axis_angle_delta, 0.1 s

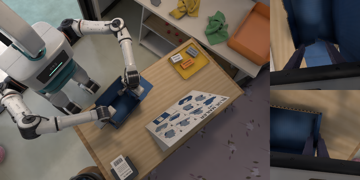R 526 -53 41, 1 0 -100, -10 -99 0, 10. L 553 165 93, 2 -1 -100, -100 9 -2, 69. Base. Camera 698 -98 1113, -14 27 -95, 82 57 5

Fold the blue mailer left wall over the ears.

right position: 0.2 0.2 -1.1; rotation: 0.65 0.74 0.17 0.3; gripper: 0.8
left position: 0.0 0.2 -1.2; rotation: 0.99 -0.04 0.11 0.4; gripper: 6.9
base: 0.0 0.0 0.0
